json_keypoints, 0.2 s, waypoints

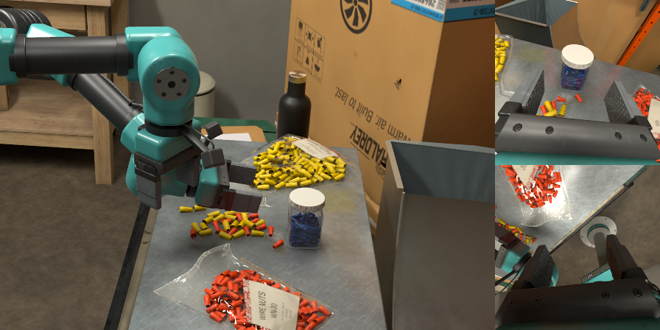R 695 -309 252, 0 0 -100, -60 -80 0, 75. L 833 -87 117, 98 7 -20, 7 -100 0, 86. Camera 764 -1351 893, 4 87 -50, 100 -2 5
{"right": {"points": [694.9, -309.4, 372.1, 723.5, -271.1, 252.2, 666.4, -346.8, 251.9]}, "left": {"points": [715.5, -96.0, 141.6, 836.6, -140.3, 117.1, 828.9, -34.4, 117.4]}}

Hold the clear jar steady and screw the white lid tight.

{"done": true}
